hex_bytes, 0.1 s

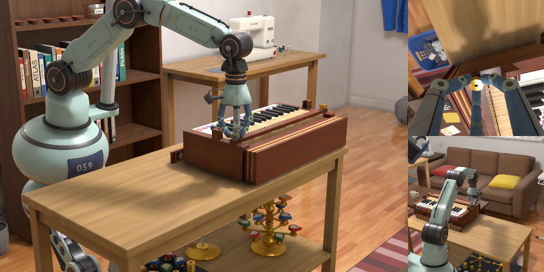R 86 464 1498, 0 100 1, -3 -1 100, 20, tips 0 -17 146, 16 8 146, -16 10 146. Base. Camera 602, 0 30 95, 100 1 0

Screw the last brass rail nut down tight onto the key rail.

7FF7FE806808806AD5F6C80080D7F37ED7F97ED80E7F97F3800800800
